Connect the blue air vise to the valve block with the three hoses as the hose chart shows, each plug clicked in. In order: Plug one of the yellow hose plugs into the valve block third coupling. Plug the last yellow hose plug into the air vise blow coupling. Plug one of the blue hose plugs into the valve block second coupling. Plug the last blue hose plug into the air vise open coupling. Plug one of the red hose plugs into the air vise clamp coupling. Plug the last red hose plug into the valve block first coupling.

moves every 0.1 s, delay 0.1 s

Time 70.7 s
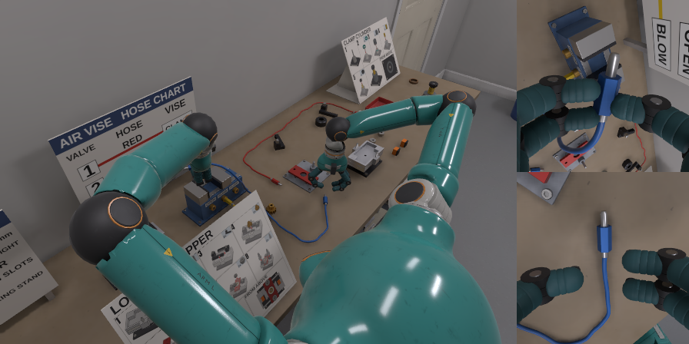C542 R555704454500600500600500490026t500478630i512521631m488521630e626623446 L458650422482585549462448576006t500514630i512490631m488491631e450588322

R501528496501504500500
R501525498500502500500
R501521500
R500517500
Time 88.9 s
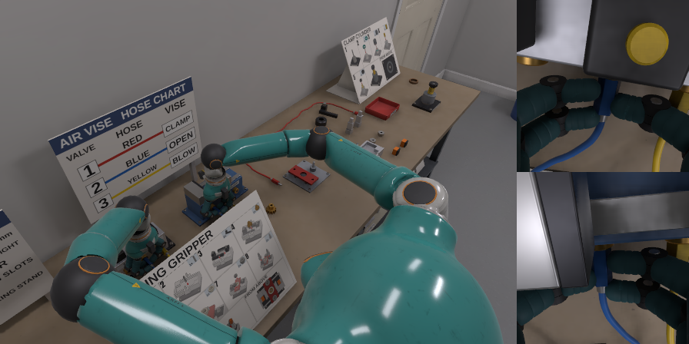C542 R467711436498600502571500570006t500487630i512511631m488509630e541651447 L422710388496600503557500582006t500514631i512490631m488491631e432620320

R500501502 L498500501
R501501500 L500500500
R502501499 L501500499
R502501499 L501500499
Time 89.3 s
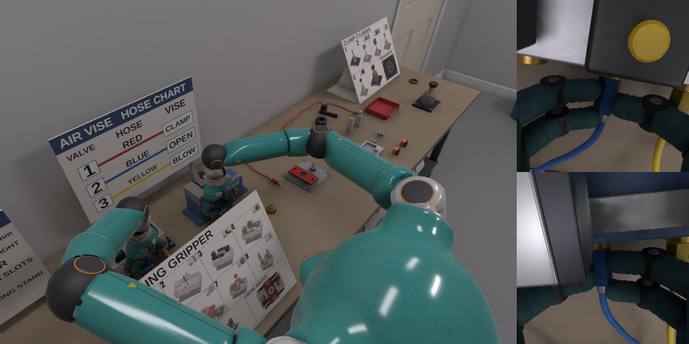C542 R467711436497600502571501570006t500487630i512511631m488509630e542650447 L422710388495600504557499582006t500514631i512490631m488491631e432619319

R502501499500500499500
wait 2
Rt500519487i500483491m500486491 Lt500480485i500516490m500516490
Rt500510493i500492495m500494495 Lt500488492i500508495m500507495
Rt500500499i500502499m500504499 Lt500499497i500497498m500497498
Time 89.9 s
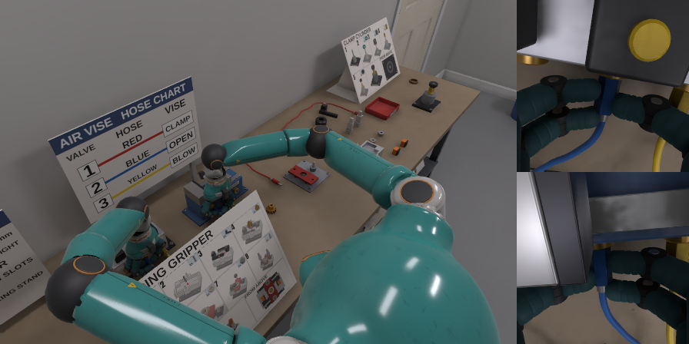C542 R467711436498600502571500570006t500487630i512511631m488509630e542650447 L422710388495600504557499582006t500514631i512491631m488491631e432619319

Rt500496500i500505500m500507500 Lt500503499i500494499m500493499
Rt500496500i500506500m500508501 L501500498499500500500t500504499i500493500m500493499
Rt500496500m500506501 Lm500494500
Ri500502500m500502500 L500500500t500502500i500498501m500498501
